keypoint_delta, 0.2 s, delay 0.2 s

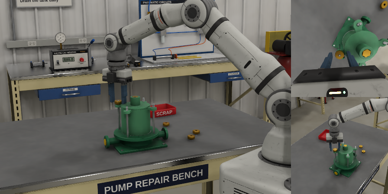R -115 372 1548, 1 100 0, 83 0 -55, 46. Camera 544, -1 23 97, 100 2 0

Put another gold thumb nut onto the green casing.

R537457502494499489506499511
